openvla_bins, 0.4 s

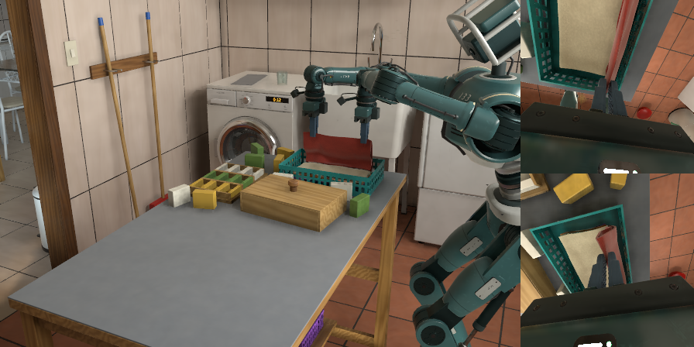R 191 -146 1919, 2 93 36, 45 -33 83, 6. L 358 -118 1842, 2 93 36, 44 -33 84, 6. Base. Camera 693, -1 -94 -35

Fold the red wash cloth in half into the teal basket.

121 142 117 133 128 127 17 120 142 117 134 129 125 17 128 128 128
